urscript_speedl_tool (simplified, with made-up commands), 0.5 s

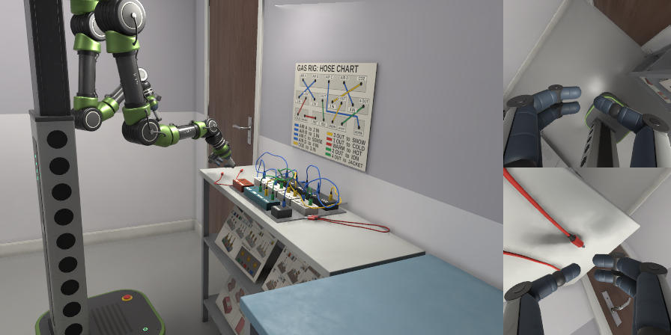R -119 437 1773, 1 74 67, -86 -34 39, 16, tips 0 -17 129, 12 16 130, -12 16 130. L -497 276 1943, -9 94 33, 86 24 -44, 16, tips 0 17 130, 12 -16 131, -12 -16 130. Base. Camera 1334, 1 24 97, 100 -3 0

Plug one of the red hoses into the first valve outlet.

right: speedl(in_tool([0.007, -0.004, 0.009, 0.01, 0.04, -0.06]), a=5)
right: rq_move(222)
right: set_thumb([0.000, 0.000, 0.000])
right: set_index([0.000, 0.000, 0.000])
right: set_middle([0.000, 0.000, 0.000])
left: speedl(in_tool([0.000, 0.000, 0.000, 0.00, 0.00, 0.00]), a=5)
left: rq_move(222)
left: set_thumb([0.000, 0.000, 0.000])
left: set_index([0.000, 0.000, 0.000])
left: set_middle([0.000, 0.000, 0.000])
set_base([0.000, 0.000, 0.000])
